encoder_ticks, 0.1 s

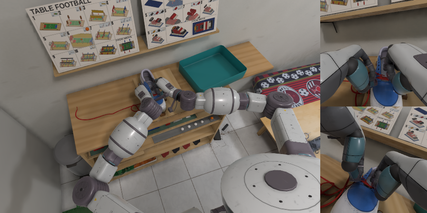R joints 104 37 -83 105 -1 -45 89, 880 31 873, 56 34 -75, 75 17 64, 0, tips 30 55 100, 26 60 154, 9 55 93. L joints 90 38 -58 111 20 -77 91, 851 81 874, 38 -33 -86, -88 -41 -23, 0, tips 24 -49 133, 28 -64 136, 9 -56 78. Torso joints 316. Base. Camera 176 271 1826, 51 -20 -84, -37 -93 0
3233,2474,1100,3241,2042,1533,3056,0,30,55,100,26,60,154,9,55,93,3072,2483,1391,3311,2270,1174,3089,0,24,-49,133,28,-64,136,9,-56,78,316,0,0,2048

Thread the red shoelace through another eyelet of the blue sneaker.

3231,2473,1101,3240,2038,1533,3058,0,30,55,101,26,59,154,9,54,93,3060,2486,1403,3310,2281,1189,3128,0,25,-59,128,30,-55,130,9,-56,78,315,0,0,2048
